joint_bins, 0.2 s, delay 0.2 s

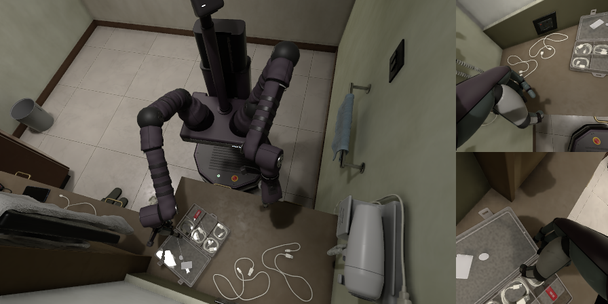R joints -23 48 -10 78 -19 57 120, 702 -72 44, 12 56 -82, 0 -83 -56, 24, tips 15 14 140, 15 70 140, 6 35 80, -9 32 70, -22 32 63. L joints 17 -6 22 120 -31 47 43, 481 287 195, -20 -18 -96, -90 -36 25, 18, tips 15 -18 140, 15 -66 140, 7 -35 80, -9 -32 70, -22 -32 62. Torso joints 372. Camera 743 312 1176, -39 -18 -90, -20 97 -11

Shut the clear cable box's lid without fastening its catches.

131 137 133 101 121 151 110 52 128 128 128 128 128 128 128 128 128 128 128 128 128 128 128 128 128 128 128 128 128 128 40 128 128 128 128 128 128 128 128 128 128 128 128 128 128 128 128
